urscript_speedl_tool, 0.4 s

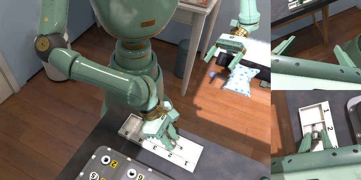R 113 646 367, 49 82 -28, -50 0 -87, 29. L 327 615 700, -60 50 -63, -51 37 77, 110. Camera 670, 0 74 67, 100 0 0

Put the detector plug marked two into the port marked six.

speedl(in_tool([0.001, 0.001, 0.004, 0.00, 0.00, 0.00]), a=5) # right
rq_move(255) # right
speedl(in_tool([0.000, 0.000, 0.000, 0.00, 0.00, 0.00]), a=5) # left
rq_move(0) # left
